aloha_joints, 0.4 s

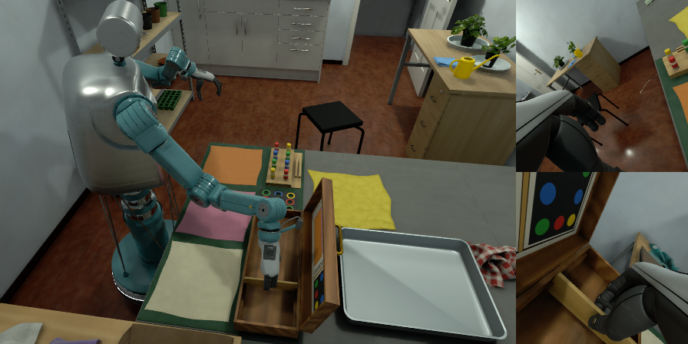R joints 35 16 58 86 -48 -89 53, 293 -686 56, -2 -4 -100, -54 -84 4, 1, tips 15 39 124, 21 55 125, 5 55 125. L joints 50 37 -38 144 32 -114 58, 426 173 227, 9 0 -100, -100 4 -9, 70, tips 15 -4 125, 21 -89 126, 4 -89 125. Torso joints 272. Base. Camera 32 -1121 927, 34 68 -66, 90 -44 0
[0.880, 0.654, -0.668, 2.512, 0.556, -1.981, 1.006, 0.73, 0.015, -0.004, 0.125, 0.021, -0.089, 0.126, 0.004, -0.089, 0.125, 0.613, 0.272, 1.005, 1.493, -0.842, -1.554, 0.926, 0.01, 0.015, 0.039, 0.124, 0.021, 0.055, 0.125, 0.005, 0.055, 0.125, 0.272, 0.000, 0.000, 0.000]

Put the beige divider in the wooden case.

[0.880, 0.655, -0.668, 2.512, 0.556, -1.981, 1.005, 0.73, 0.015, -0.004, 0.125, 0.021, -0.089, 0.125, 0.004, -0.090, 0.126, 0.606, 0.267, 1.010, 1.475, -0.840, -1.535, 0.943, 0.00, 0.015, 0.055, 0.118, 0.020, 0.045, 0.120, 0.005, 0.048, 0.121, 0.272, 0.000, 0.000, 0.000]
